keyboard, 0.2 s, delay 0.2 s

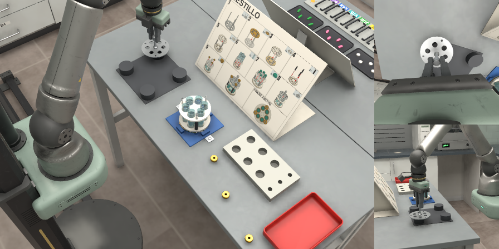R -117 1059 1152, 0 100 0, 84 0 -54, 17. Base. Camera 2004, 0 81 59, 100 0 0

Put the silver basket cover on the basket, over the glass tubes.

> d16 r20 s34 q1 x9
